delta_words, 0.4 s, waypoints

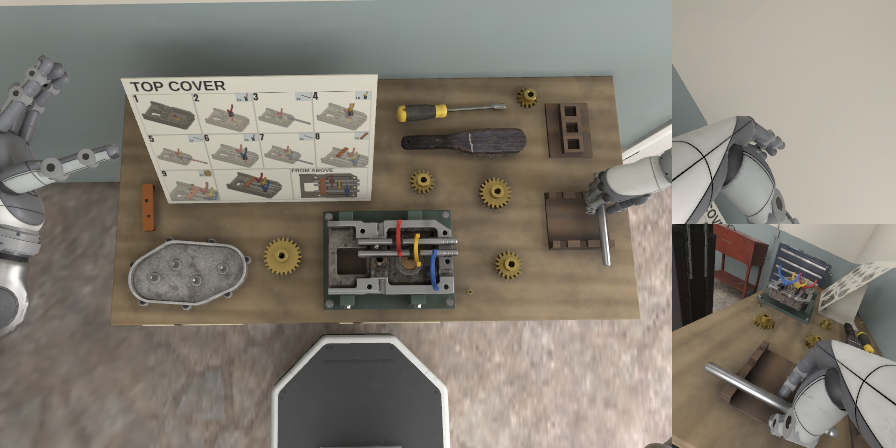R 526 1024 216, 0 98 -21, -100 0 -1, 12, tips 15 31 134, 17 70 135, 6 48 80, -11 44 72. L -296 541 228, 79 -9 60, 60 -3 -80, 104, tips 9 10 133, 25 -112 135, 7 -113 135, -11 -113 131. Base. Camera 1051, -1 98 18, 100 1 0

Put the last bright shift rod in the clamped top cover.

R right 0 tipaway 0 close 6t501505500i500497500m500500500r500500500 L right 0 B500500500
